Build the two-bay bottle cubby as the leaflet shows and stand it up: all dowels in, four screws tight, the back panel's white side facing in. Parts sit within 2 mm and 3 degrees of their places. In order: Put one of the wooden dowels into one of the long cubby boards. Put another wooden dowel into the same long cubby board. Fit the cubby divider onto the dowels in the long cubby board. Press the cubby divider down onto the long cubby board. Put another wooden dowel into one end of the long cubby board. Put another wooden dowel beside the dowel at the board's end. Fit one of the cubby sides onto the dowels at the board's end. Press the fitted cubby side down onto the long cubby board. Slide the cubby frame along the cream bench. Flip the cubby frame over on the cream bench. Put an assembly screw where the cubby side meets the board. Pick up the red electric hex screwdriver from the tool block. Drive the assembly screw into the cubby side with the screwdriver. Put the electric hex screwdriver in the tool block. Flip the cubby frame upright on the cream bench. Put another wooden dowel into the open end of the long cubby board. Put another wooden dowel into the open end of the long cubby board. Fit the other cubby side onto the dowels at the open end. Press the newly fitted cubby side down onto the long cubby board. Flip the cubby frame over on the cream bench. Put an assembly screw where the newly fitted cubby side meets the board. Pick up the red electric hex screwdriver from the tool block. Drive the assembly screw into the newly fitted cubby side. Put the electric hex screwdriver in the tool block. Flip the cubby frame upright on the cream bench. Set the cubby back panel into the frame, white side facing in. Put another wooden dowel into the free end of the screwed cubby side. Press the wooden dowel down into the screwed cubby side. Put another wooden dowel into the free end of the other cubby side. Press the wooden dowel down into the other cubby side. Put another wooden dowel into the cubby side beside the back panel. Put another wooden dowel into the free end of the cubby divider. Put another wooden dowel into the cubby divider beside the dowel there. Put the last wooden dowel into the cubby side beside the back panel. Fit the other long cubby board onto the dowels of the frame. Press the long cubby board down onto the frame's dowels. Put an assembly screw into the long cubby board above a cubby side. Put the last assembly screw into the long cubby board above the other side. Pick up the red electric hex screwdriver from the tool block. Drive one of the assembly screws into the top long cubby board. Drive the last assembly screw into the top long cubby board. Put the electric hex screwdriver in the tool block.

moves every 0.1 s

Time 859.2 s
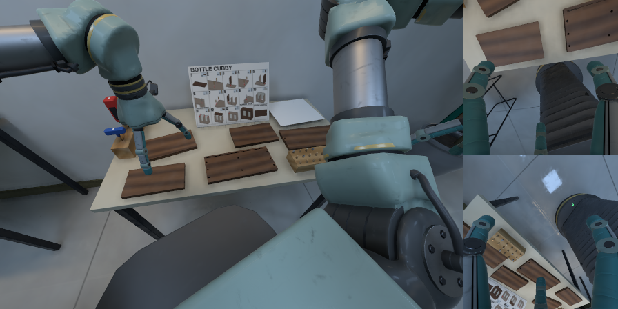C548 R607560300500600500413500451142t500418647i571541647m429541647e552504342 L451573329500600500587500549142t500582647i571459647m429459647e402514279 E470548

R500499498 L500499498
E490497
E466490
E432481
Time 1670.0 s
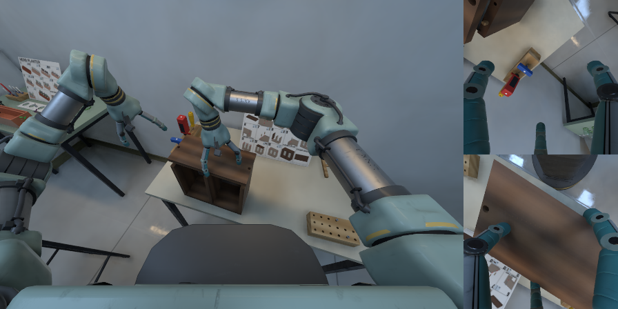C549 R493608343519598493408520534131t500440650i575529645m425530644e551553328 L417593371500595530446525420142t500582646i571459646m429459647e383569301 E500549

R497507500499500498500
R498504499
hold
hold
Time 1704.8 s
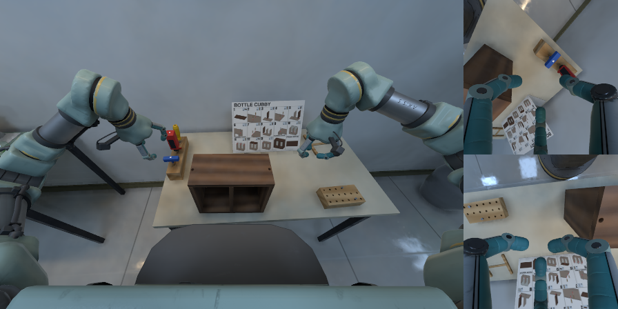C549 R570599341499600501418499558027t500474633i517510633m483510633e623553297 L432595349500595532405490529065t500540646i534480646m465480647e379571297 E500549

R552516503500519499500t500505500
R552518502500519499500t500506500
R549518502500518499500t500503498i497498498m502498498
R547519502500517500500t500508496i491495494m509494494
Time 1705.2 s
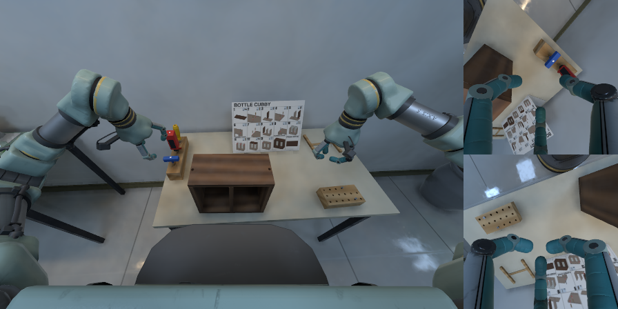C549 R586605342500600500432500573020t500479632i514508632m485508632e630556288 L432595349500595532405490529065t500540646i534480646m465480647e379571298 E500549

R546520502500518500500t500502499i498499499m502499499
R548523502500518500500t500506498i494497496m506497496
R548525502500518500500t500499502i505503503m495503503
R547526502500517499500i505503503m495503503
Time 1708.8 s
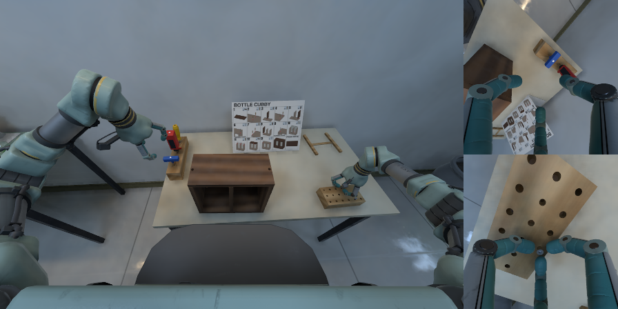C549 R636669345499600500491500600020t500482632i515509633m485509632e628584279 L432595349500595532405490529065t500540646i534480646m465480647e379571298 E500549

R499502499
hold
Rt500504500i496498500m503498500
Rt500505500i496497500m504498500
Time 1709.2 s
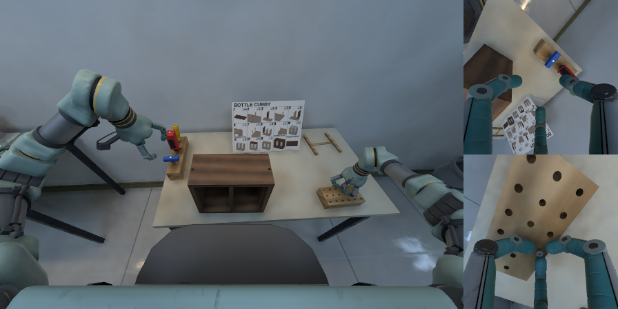C549 R636669346499600500491500600017t500484632i514508633m486508632e627585280 L432595349500595532405490529065t500540646i534480646m465480647e379571298 E500549

Rt500505500i496497500m504498500
Rt500504500i496497500m504498500
Rt500504500i496498500m504498500
Rt500504500i496498500m504497500
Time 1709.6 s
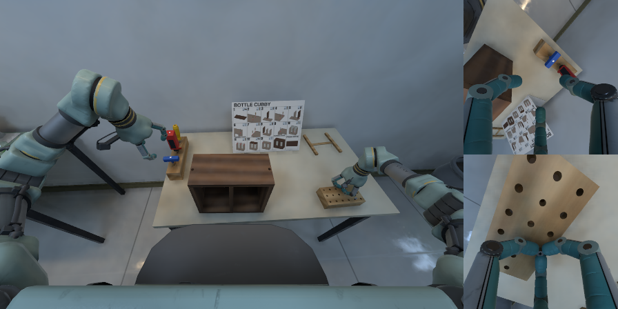C549 R636669346500600500491500600007t500488633i510505633m490507633e627585280 L432595349500595532405490529065t500540646i534480646m465480647e379571298 E500549

Rt500500499i499500500m500499500
Rt500508493i489494490m511493490
Rt500516486i479488478m521487478
Rt500521481i474485469m527484469
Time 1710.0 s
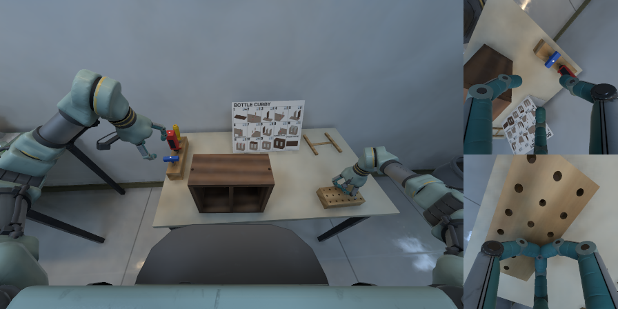C549 R636669345500600500491500600002t500491630i507504630m492505631e627585280 L432595349500595532405490529065t500540646i534480646m465480647e379571298 E500549

R499497499t500519484i476486474m524486473
R499488499
R499478499
R500470499
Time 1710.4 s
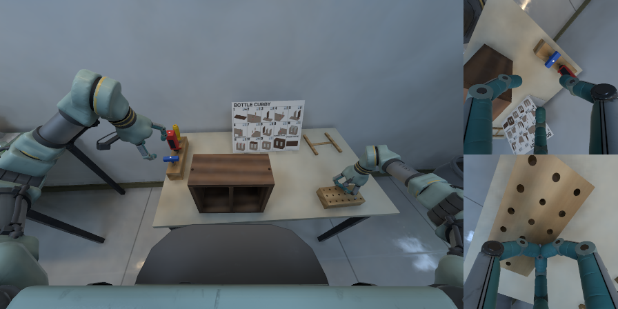C549 R636666346500600500491500600002t500491631i507504631m492505631e628584279 L432595349500595532405490529065t500540646i534480646m465480647e379571298 E500549

R499465498
R498458498
R496452498500499500500
R493449498500498500500
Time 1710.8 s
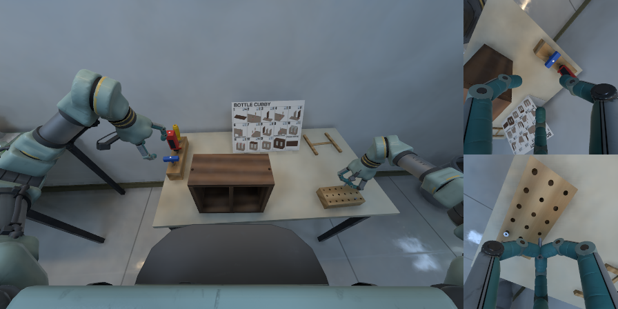C549 R635653345500600500491500600002t500491631i507504631m492505631e632577277 L432595349500595532405490529065t500540646i534480646m465480647e379571298 E500549

R490449498500497500500
R486452498500496500500
R482454498500495500500
R476456498500494500500
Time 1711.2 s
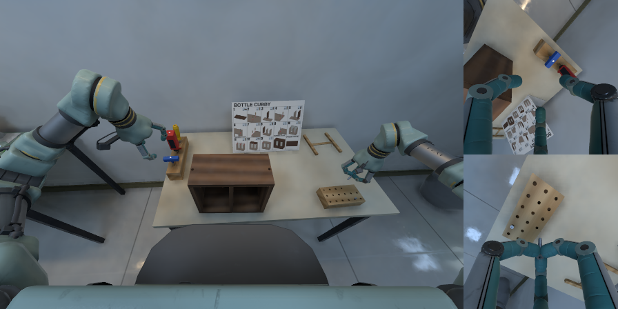C549 R631639345500600501486499599002t500491631i507504631m492505631e635570275 L432595349500595532405490529065t500540646i534480646m465480647e379571298 E500549

R471455497500493500500
R466457497500492500500
R464459497500491500500
R462464496499490500500
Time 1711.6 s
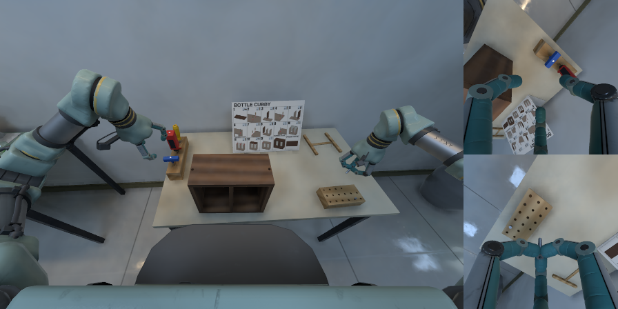C549 R621626345500600501478499597002t500491631i507504631m492505631e636565275 L432595349500595532405490529065t500540646i534480646m465480647e379571298 E500549

R462467497499490500500
R457468496499489500500
R453468497500488501500
R452470496500488500500
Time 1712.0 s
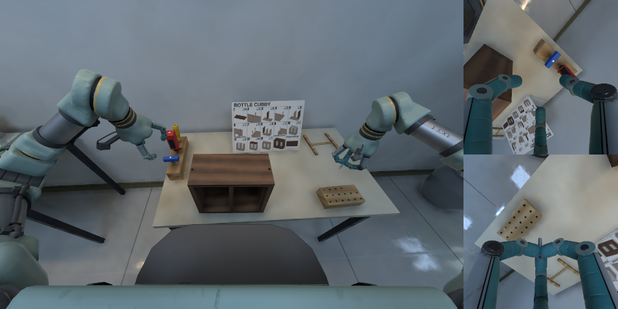C549 R607616344500600500466500594002t500491631i507504631m492505631e635562278 L432595349500595532405490529065t500540646i534480646m465480647e379571298 E500549

R454472496500489500500
R453474496500488500500
R450475496500488501500
R448476496500487501500
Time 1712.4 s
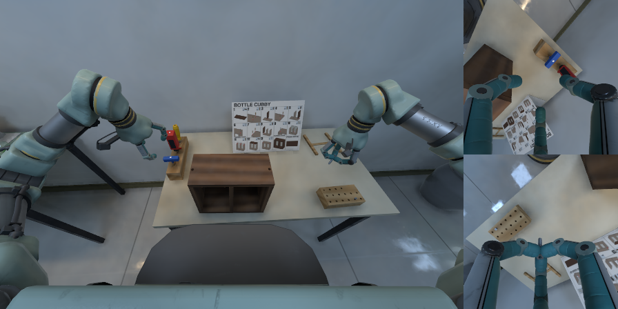C549 R593608343500600501454499589002t500491631i507504631m492505631e632560284 L432595349500595532405490529065t500540646i534480646m465480647e379571298 E500549

R450479496500488500500
R464484496500491500500
R479491497
hold
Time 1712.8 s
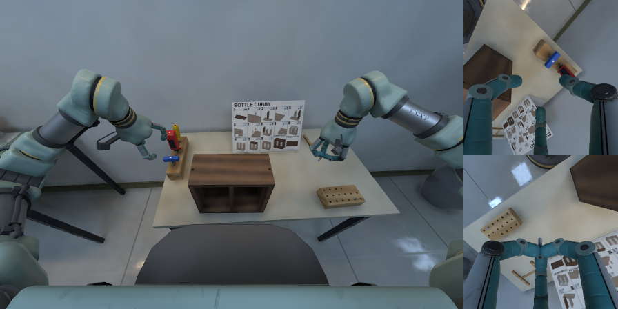C549 R582604343500600501446500584002t500491631i507504631m492505631e628558290 L432595349500595532405490529065t500540646i534480646m465480647e380571297 E500549

hold
hold
hold
Rm524485472
hold
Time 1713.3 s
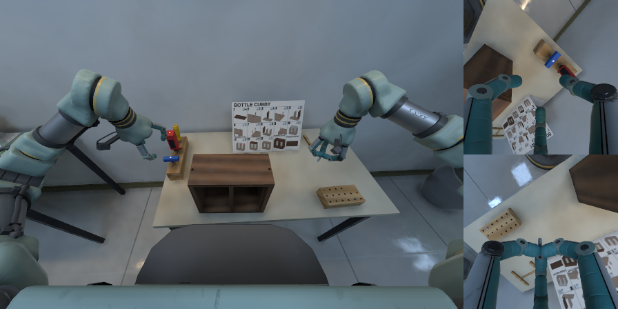C549 R581604343500600500446499584002t500491631i507504631m492505631e628558291 L432595349500595532405490529065t500540646i534480646m465480647e379571298 E500549

R492496499500497500500
R477491498500494500500
R461486497500490500500
R449483496500488500500
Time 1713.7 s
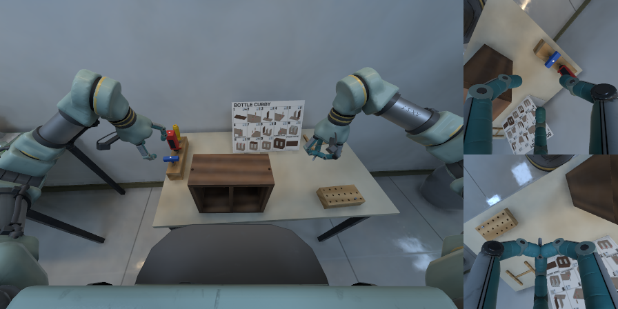C549 R574601343500600500440499580002t500491631i507504631m492505631e625557294 L432595349500595532405490529065t500540646i534480646m465480647e379571298 E500549

R445483496500486500500e470490533
R447485495500487500500e469488532
R447485495500486500500e466490532
R445487495500486500500e462492533
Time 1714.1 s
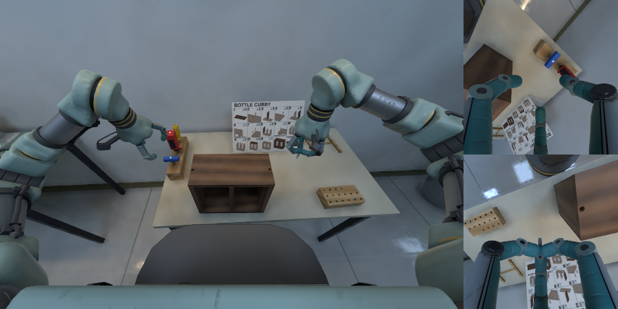C549 R558597342500600500429500571002t500491631i507504631m492505631e617554304 L432595349500595532405490529065t500540646i534480646m465480647e380571297 E500549

R444486495500486500500
R446488495500487501500
R447489495500487501500
R444490495500486501500
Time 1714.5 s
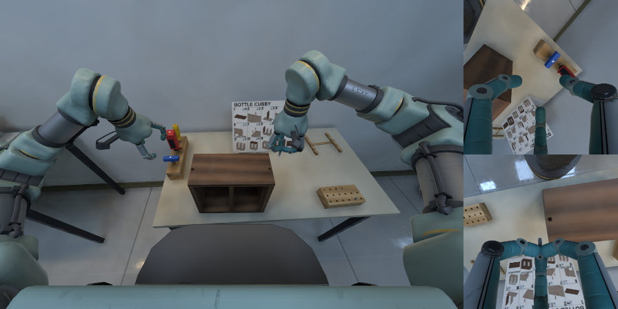C549 R540593341500600500420500559002t500491631i507504631m492505631e605551313 L432594349500595532405490529065t500540646i534480646m465480647e380571298 E500549

R444491495500485500500
R446492496500486500500
R448494496500487500500
R446494496501486501500
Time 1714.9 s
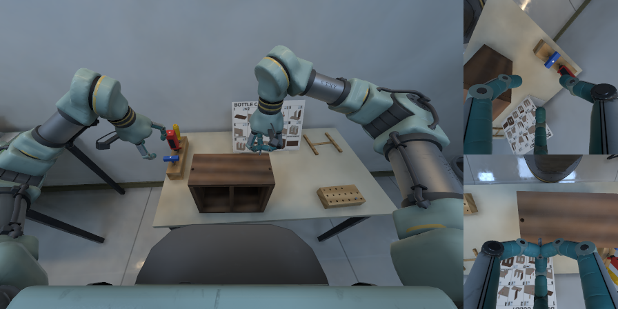C549 R523591340500600500412500547002t500491631i507504631m492505631e591549321 L432594349500595532405490529065t500540646i534480646m465480647e380571298 E500549

R445495495501486501500
R446496495501486501500
R448497495500487500500
R450499495500487500500
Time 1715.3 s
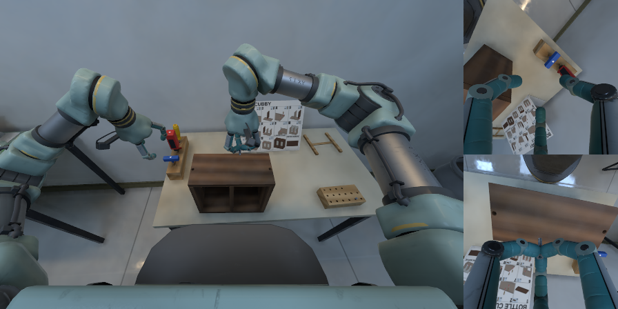C549 R506590339500600500405500533002t500491631i507504631m492505631e575547326 L432594349500595532405490529065t500540646i534480646m465480647e380571297 E500549

R449500495500487500500
R448501495500486500500
R448503496501486501500
R450504496501487501500
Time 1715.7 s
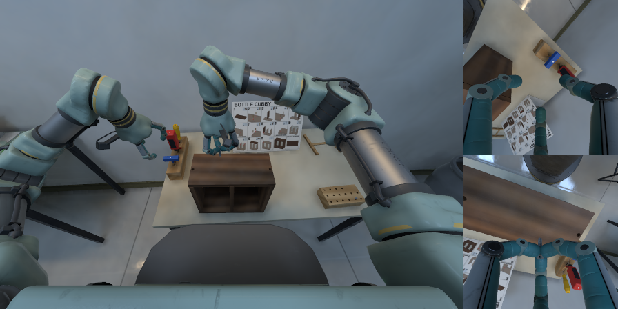C549 R490591338500600500402500518002t500491631i507504631m492505631e560546328 L432594349500595532405490529065t500540646i534480646m465480647e380571297 E500549

R453507496501488501500
R455508496500488500500
R458512496500489500500
R460516496500489500500
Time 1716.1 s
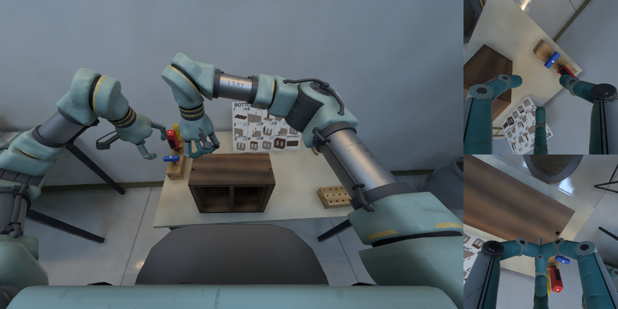C549 R475594338500600500400500506002t500491631i507504631m492505631e546546328 L433594349500595532405490529065t500540646i534480646m465480647e380571298 E500549

R465520496501490501500
R471525497501492501500
R480523498501494501500
hold
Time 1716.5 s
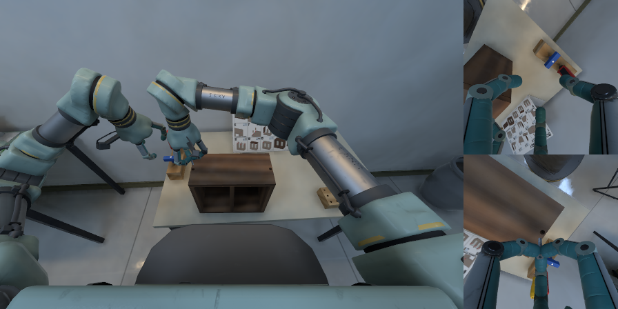C549 R466602337500600500400500497002t500491631i507504631m492505631e536550326 L433594349500595532405490529065t500540646i534480646m465480647e380571298 E500549

hold
R500501498
hold
R501499498
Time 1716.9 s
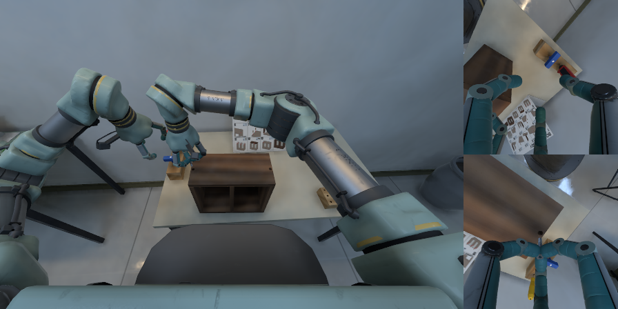C549 R465603337499600500400499496002t500491631i507504631m492505631e535551326 L433594349500595532405490529065t500540646i534480646m465480647e380571298 E500549

hold
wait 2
R503499499
Ri477486474m524484471
hold
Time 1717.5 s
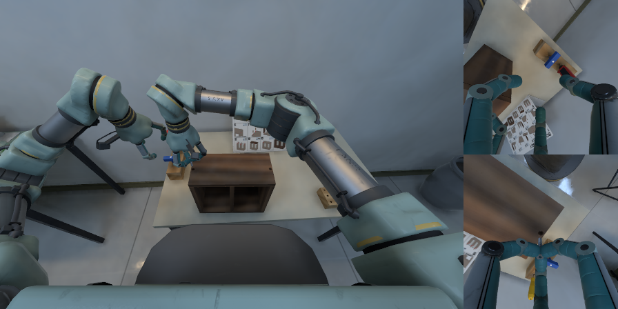C549 R466603337499600500400499496002t500491631i507504631m492505631e535551326 L433594349500595532405490529065t500540646i534480646m465480647e380571298 E500549

hold
hold
R502503496500500499500
R502507494499500499500
R502510493
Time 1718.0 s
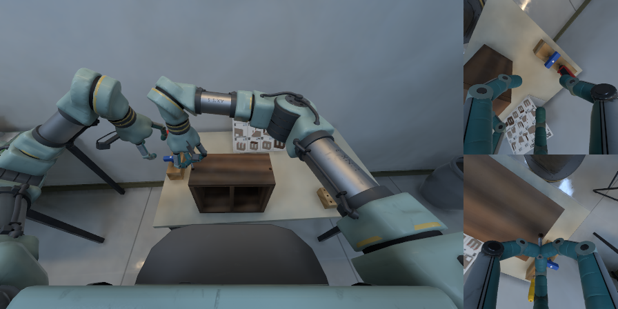C549 R466604337500600500400500496002t500491631i507504631m492505631e535552326 L433594349500595532405490529065t500540646i534480646m465480647e380571298 E500549

R502510495
R502510497
R502509498
R502510499
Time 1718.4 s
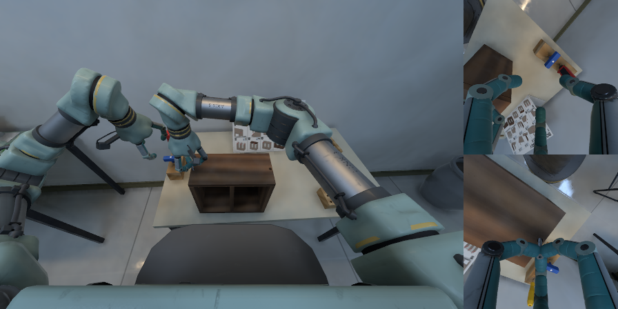C549 R466607336500600500400500496002t500491631i507504631m492505631e535554326 L433594349500595532405490529065t500540646i534480646m465480647e380571298 E500549

R502511499
hold
hold
hold
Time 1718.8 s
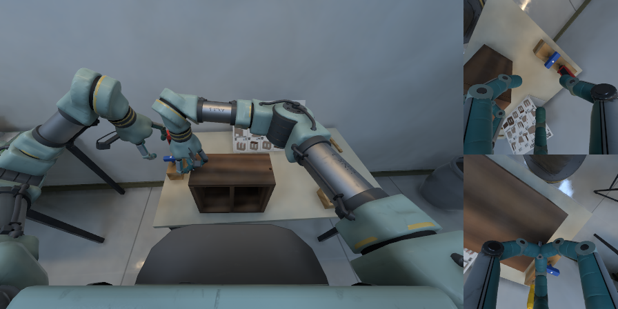C549 R466610336500600500400500496002t500491631i507504631m492505631e536556326 L433594349500595532405490529065t500540646i534480646m465480647e380571298 E500549

hold
Rt500515488i481488481m519487479
Rt500505496i493495494m508495494
Rt500499500i501500500m499500500
Rt500498500i502501500m498501500
Rt500496500i503502500m497502500
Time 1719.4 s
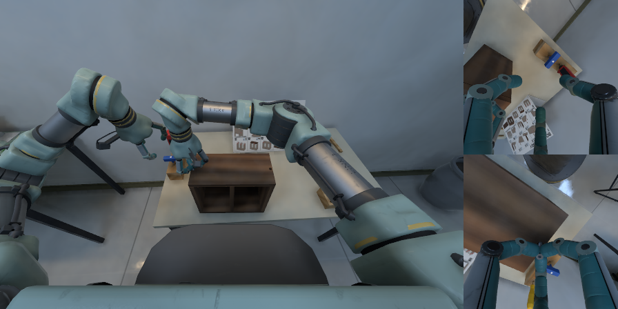C549 R466610336500600499400500496004t500489631i508504631m491506631e536557326 L433594349500595532405490529065t500540646i534480646m465480647e380571298 E500549

R501499499t500496500i503502500m497502500
Rt500493501i507505501m493504501
Rm495503501
Rm496502501
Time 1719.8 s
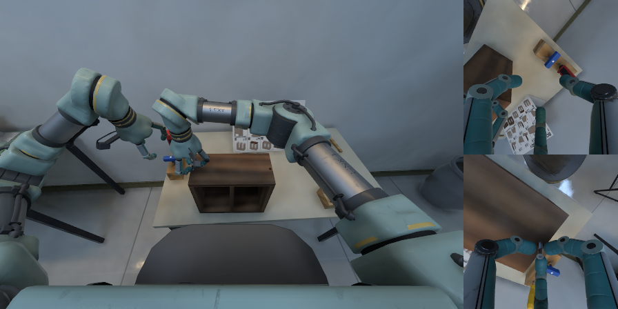C549 R466610336500600499400500496017t500483632i514508632m485509632e536557326 L433594349500595532405490529065t500540646i534480646m465480647e380571298 E500549

Ri503502501
hold
hold
R501496499
R501485499
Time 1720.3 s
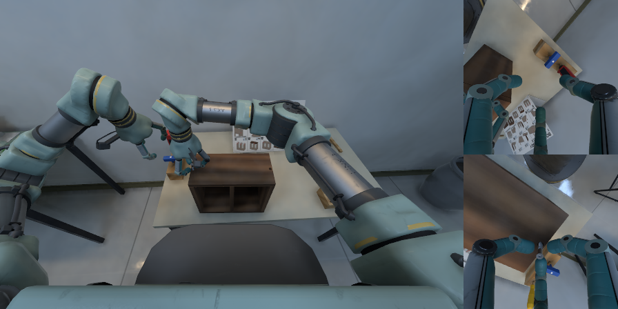C549 R466610336500600499400500496022t500481632i516510632m484510632e536557326 L433594349500595532405490529065t500540646i534480646m465480647e380571298 E500549

R502472499t500501500
R506463499500501500500i499499500e501478501
R513463498500502500500e509481503
R525471498500504500500
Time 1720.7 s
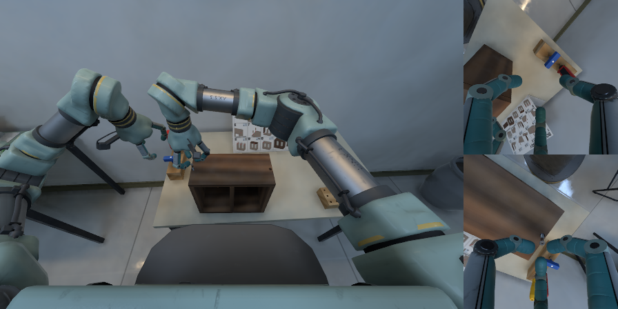C549 R468601336500600499400500497020t500482632i516509632m484510632e537551326 L433595349500595532405490529065t500540646i534480646m465480647e380571298 E500549

R535482498500506500500
R543491498500507500500
R546495498500507500500
R547497497500507500500
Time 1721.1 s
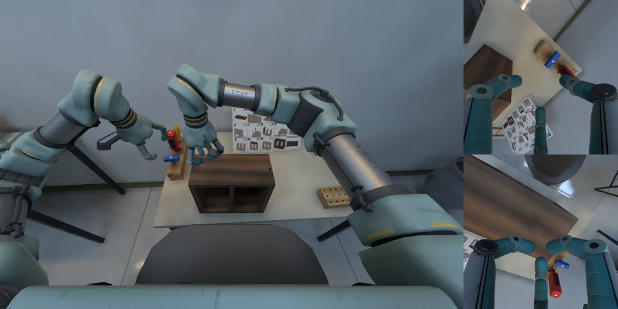C549 R480598336500600500400500504020t500482632i515509632m484510632e548550328 L433595349500595532405490529065t500540646i534480646m465480647e380571297 E500549

R547498497500507499500
R550500497500508499500
R554501497500509499500
R555501497500509500500
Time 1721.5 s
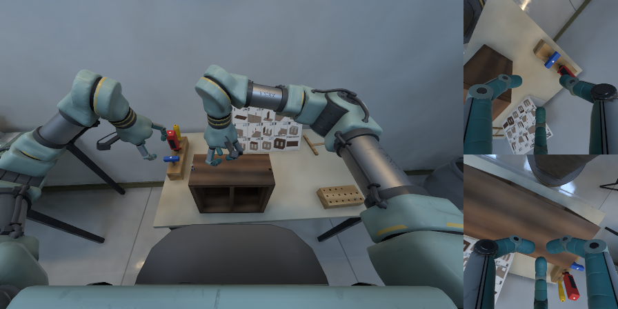C549 R496598335501600500401501513020t500482632i515509632m484510632e562551328 L433595349500595532405490529065t500540646i534480646m465480647e380571297 E500549

R554501498500509500500
R553502498500508500500
R554502498499508500500
R556503497499508500500
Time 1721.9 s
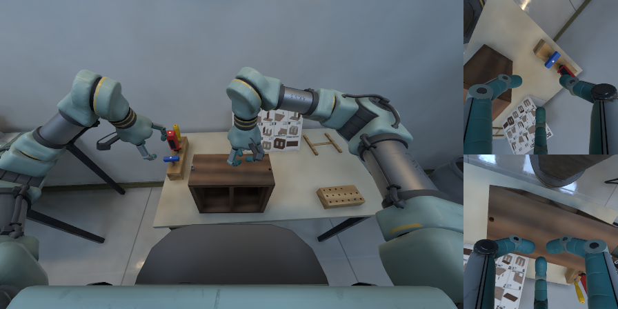C549 R512599335500600500402500522020t500482632i515509632m484510632e578553325 L432595349500595532405490529065t500540646i534480646m465480647e380571297 E500549

R558504497500509500500
R556505497500509500500
R554505497500509499500
R555505498500509499500
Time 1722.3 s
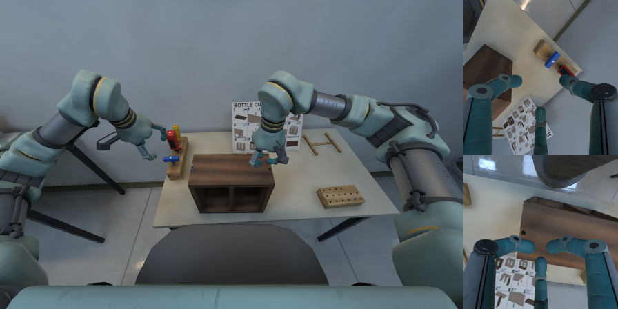C549 R529601334500600500405500531020t500482632i515509632m484510632e595555319 L432595349500595532405490529065t500540646i534480646m465480647e380571297 E500549

R558506498500509499500
R557507498500509500500
R555507497500508500500
R556508497500508500500
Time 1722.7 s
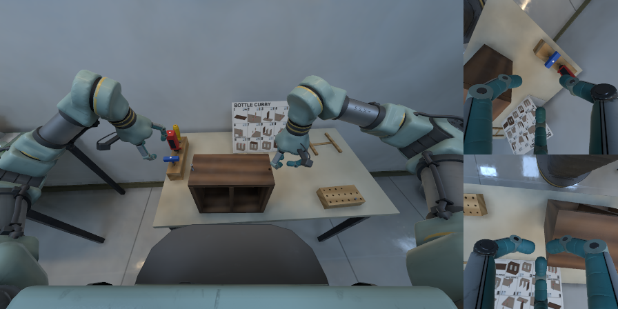C549 R547603334500600500408500540020t500482632i515509632m484510632e610556310 L432595349500595532405490529065t500540646i534480646m465480647e379571297 E500549

R559509497500509500500
R557509497500509500500
R553509497500508500500
R554510497500508499500
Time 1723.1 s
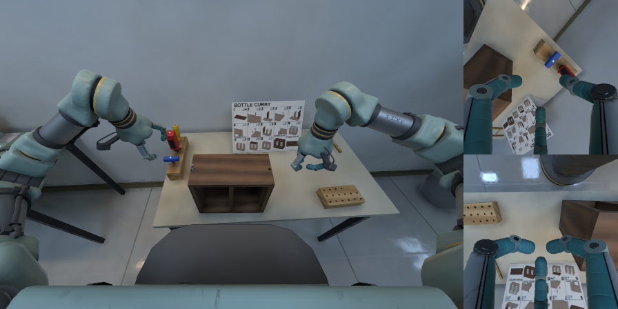C549 R564606333500600500413500548020t500482632i515509632m484510632e622557298 L432595349500595532405490529065t500540646i534480646m465480647e379571297 E500549

R557512498500509499500
R556513498500509499500
R553513497500508500500
R553514497500508500500
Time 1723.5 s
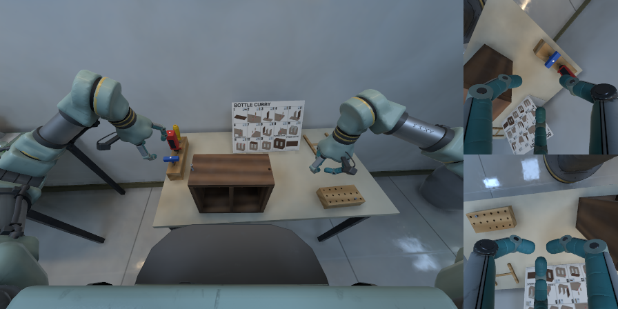C549 R582611333500600499417500556020t500482632i515509632m484510632e631558286 L432595349500595532405490529065t500540646i534480646m465480647e379571297 E500549

R556515497500509500500
R555516498500509499500
R552516498500508499500
R550517498501508499500
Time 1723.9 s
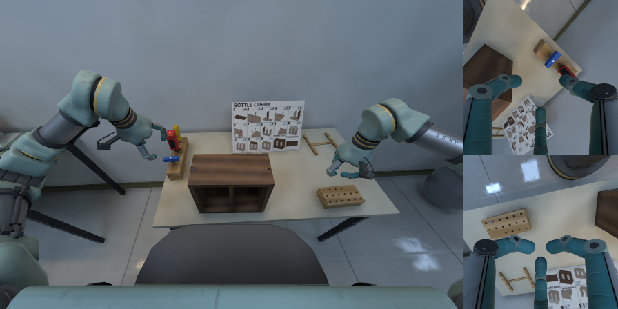C549 R598616332500600499423501564020t500482632i515509632m484510632e637559275 L432595349500595532405490529065t500540646i534480646m465480647e379571298 E500549

R551519498501508500500
R551521497501508500500
R550522497500508500500
R547523497500508499500
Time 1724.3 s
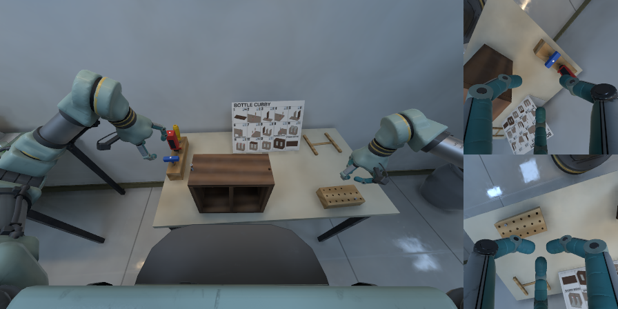C549 R614623332500600499429500570020t500482632i515509632m484510632e640559267 L432595349500595532405490529065t500540646i534480646m465480647e379571298 E500549

R545524498500507499500
R545527497500507499500
R544530497501507500500
R541532497501507500500
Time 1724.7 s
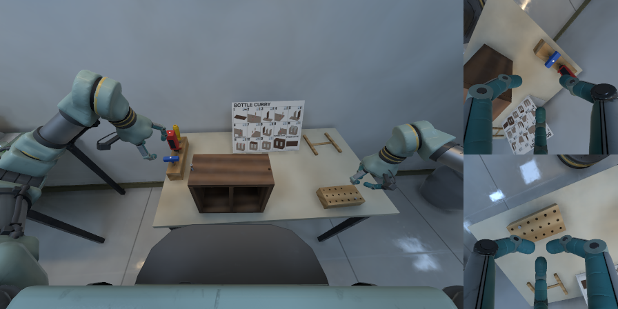C549 R628632331500600499434500576020t500482632i515509632m484510632e641561263 L432595349500595532405490529065t500540646i534480646m465480647e379571298 E500549

R537532498501506500500
R533533498500506499500
R530537498500505499500
R526543498500504499500
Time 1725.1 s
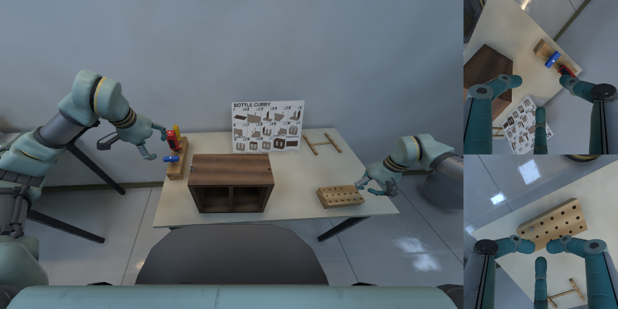C549 R639643331500600499439501580020t500482632i515509632m484510632e641564263 L432595349500595532405490529065t500540646i534480646m465480647e379571298 E500549

R523549498500504499500
R517548498
R512542498
R507528498501501500500
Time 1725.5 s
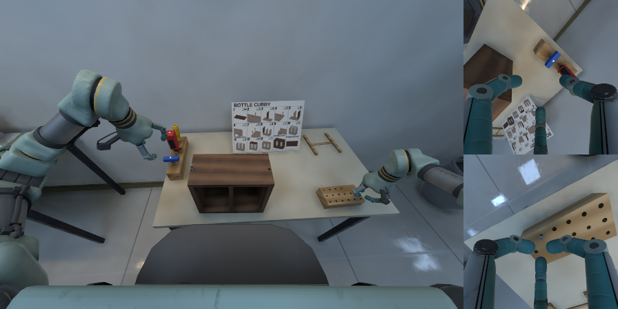C549 R645658330500600499442501581020t500482632i515509632m484510632e638571266 L432595349500595532405490529065t500540646i534480646m465480647e379571298 E500549

hold
hold
hold
hold
hold
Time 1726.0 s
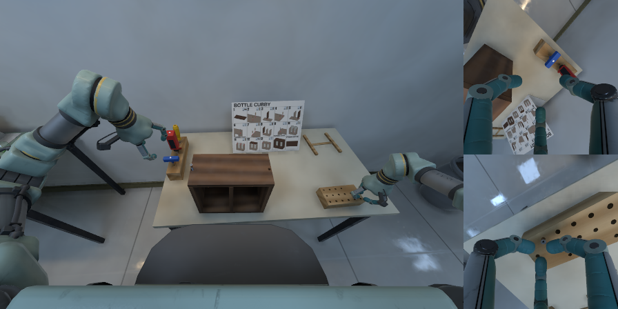C549 R646661330500600500442500581020t500482632i515509632m484510632e638573266 L432595349500595532405490529065t500540646i534480646m465480647e379571298 E500549

hold
R498498500
R497498500
hold
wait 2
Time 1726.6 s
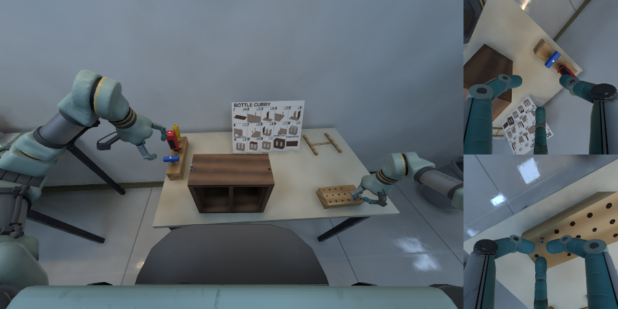C549 R645661331500600500442500581020t500482632i515509632m484510632e638573266 L432595349500595532405490529065t500540646i534480646m465480647e379571298 E500549

R498504500
R497510501
R497516501
R498517501
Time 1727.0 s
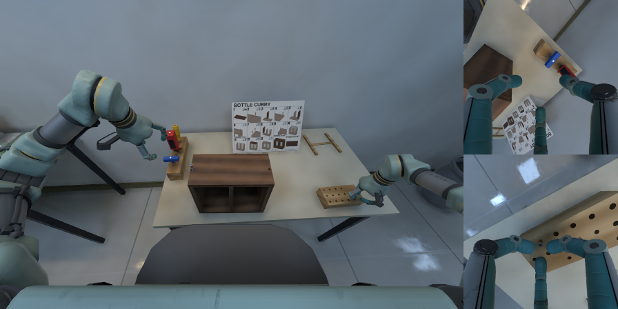C549 R644664331500600500442500581020t500482632i515509632m484510632e637574267 L432595349500595532405490529065t500540646i534480646m465480647e379571298 E500549

R499516500
R499515499
hold
R500505498
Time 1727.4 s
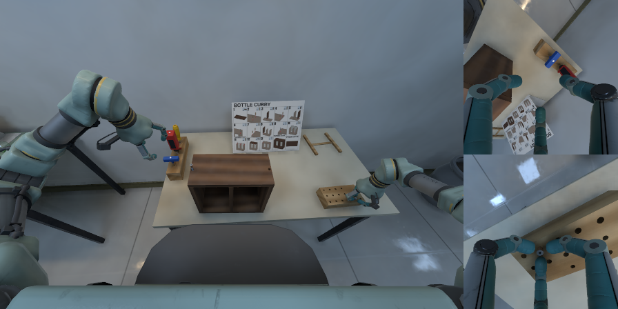C549 R644669331500600500442500581020t500482632i515509632m484510632e635577269 L432595349500595532405490529065t500540646i534480646m465480647e379571298 E500549

hold
hold
hold
Rt500504500i496498500m504498500
hold
